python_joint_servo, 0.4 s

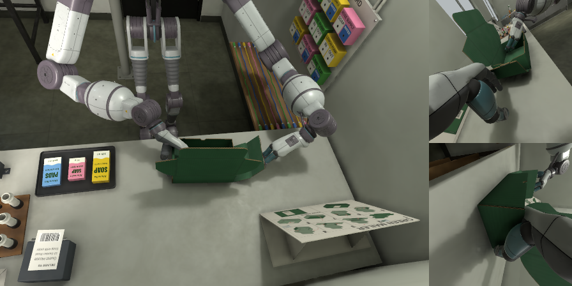R joints 45 28 -49 110 15 -48 -41, 718 9 31, 80 -14 -58, 15 99 -4, 19, tips 21 38 153, 30 77 155, 6 78 154. L joints 48 41 -10 78 85 -86 -66, 721 403 61, 6 -14 -99, -34 93 -16, 55, tips 22 -24 153, 29 -97 154, 6 -102 154. Torso joints 509. Base. Camera 1132 -73 1005, -46 23 -86, 19 97 16
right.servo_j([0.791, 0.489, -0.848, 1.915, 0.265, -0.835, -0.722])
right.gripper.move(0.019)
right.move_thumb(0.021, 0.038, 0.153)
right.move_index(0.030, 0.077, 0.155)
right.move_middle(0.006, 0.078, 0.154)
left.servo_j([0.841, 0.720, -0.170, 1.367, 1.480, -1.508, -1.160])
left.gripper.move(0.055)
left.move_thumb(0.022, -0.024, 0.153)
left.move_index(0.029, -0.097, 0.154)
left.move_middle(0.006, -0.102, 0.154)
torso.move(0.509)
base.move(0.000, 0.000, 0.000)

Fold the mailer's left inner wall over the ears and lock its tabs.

right.servo_j([0.780, 0.488, -0.849, 1.910, 0.238, -0.810, -0.725])
right.move_middle(0.006, 0.077, 0.154)
left.servo_j([0.865, 0.670, -0.148, 1.362, 1.592, -1.563, -1.220])
left.gripper.move(0.057)
left.move_thumb(0.021, -0.019, 0.154)
left.move_index(0.029, -0.097, 0.155)
left.move_middle(0.006, -0.096, 0.155)
